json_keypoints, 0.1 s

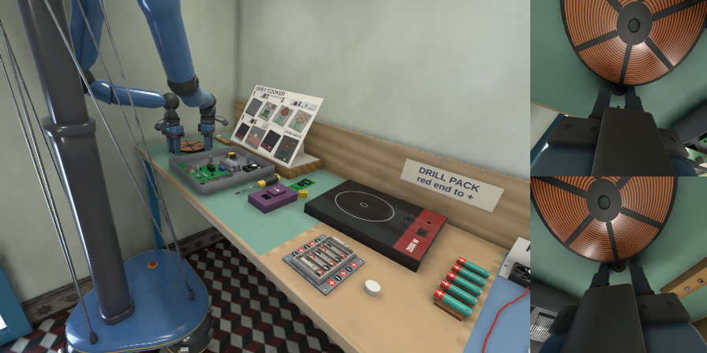R 420 134 864, 0 0 -100, 67 75 1, 39. L 259 168 864, 0 0 -100, 32 -95 0, 29. Base. Camera -184 -947 1295, 61 66 -43, 75 -65 7
{"right": {"points": [419.6, 133.7, 983.8, 400.4, 112.2, 863.7, 439.7, 156.3, 864.0]}, "left": {"points": [258.9, 167.6, 983.5, 266.6, 144.8, 863.4, 251.2, 191.0, 863.6]}, "base": [0.0, 0.0, 0.000]}

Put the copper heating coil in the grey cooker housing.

{"right": {"points": [420.2, 133.7, 983.6, 414.0, 126.8, 863.5, 427.4, 141.8, 863.6]}, "left": {"points": [259.5, 167.7, 983.5, 262.8, 158.5, 863.5, 256.4, 177.5, 863.6]}}
